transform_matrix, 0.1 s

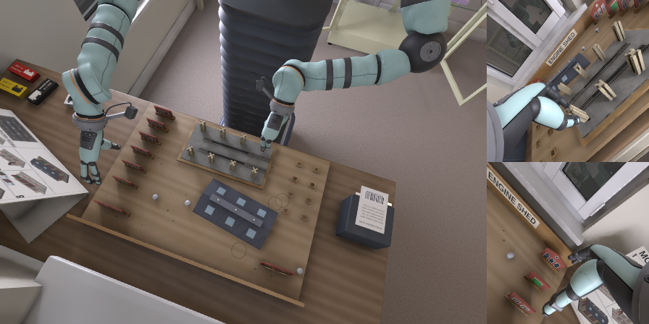R 633 -246 148, 0 0 -100, 100 0 0, 81, tips 13 -10 103, 18 89 104, 3 90 105. L 402 108 78, 2 1 -100, -100 1 -2, 3, tips 14 -29 105, 14 -51 105, 6 -38 52. Base. Camera 770 132 758, -39 -9 -92, -33 94 4
right matrix: 0.001 1.000 -0.002 0.633 1.000 -0.001 0.003 -0.246 0.003 -0.002 -1.000 0.148; gripper: 0.081; thumb: 0.013 -0.010 0.103; index: 0.018 0.089 0.104; middle: 0.003 0.090 0.105
left matrix: -0.007 -1.000 0.023 0.402 -1.000 0.008 0.008 0.108 -0.008 -0.023 -1.000 0.078; gripper: 0.003; thumb: 0.014 -0.029 0.105; index: 0.014 -0.051 0.105; middle: 0.006 -0.038 0.052
base: 0.000 0.000 0.000

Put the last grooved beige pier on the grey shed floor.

right matrix: 0.001 1.000 -0.002 0.633 1.000 -0.001 0.004 -0.246 0.004 -0.002 -1.000 0.148
left matrix: -0.010 -1.000 0.021 0.402 -1.000 0.010 0.006 0.109 -0.006 -0.021 -1.000 0.077; gripper: 0.000; thumb: 0.015 -0.039 0.102; index: 0.014 -0.043 0.103
